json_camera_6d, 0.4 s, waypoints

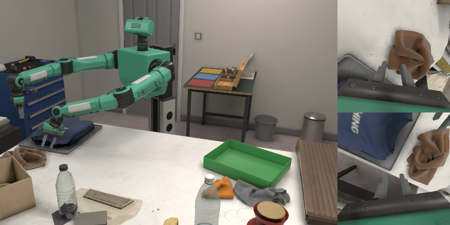R -859 16 1841, 0 93 36, 34 34 -88, 30. L -682 182 1766, -40 90 15, -80 -27 -53, 36. Base. Camera 1687, 2 -94 -35
{"right": {"position": [-0.859, 0.016, 1.841], "rotation": [0.941, -0.118, 0.317, 0.338, 0.338, -0.878], "gripper": 0.030}, "left": {"position": [-0.682, 0.182, 1.766], "rotation": [0.439, 0.332, -0.835, -0.805, -0.269, -0.529], "gripper": 0.036}, "base": [0.000, 0.000, 0.000]}

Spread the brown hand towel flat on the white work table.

{"right": {"position": [-0.859, 0.016, 1.841], "rotation": [0.941, -0.118, 0.317, 0.338, 0.339, -0.878], "gripper": 0.030}, "left": {"position": [-0.682, 0.192, 1.768], "rotation": [0.440, 0.332, -0.835, -0.804, -0.269, -0.530], "gripper": 0.025}, "base": [0.000, 0.000, 0.000]}
